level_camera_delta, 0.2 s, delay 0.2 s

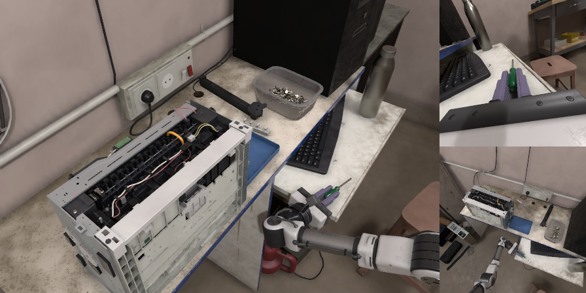R 312 833 659, 79 6 62, 61 3 -79, 15. Camera 1521, -1 70 71, 100 1 0

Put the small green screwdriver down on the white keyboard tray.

R501501498498501494521
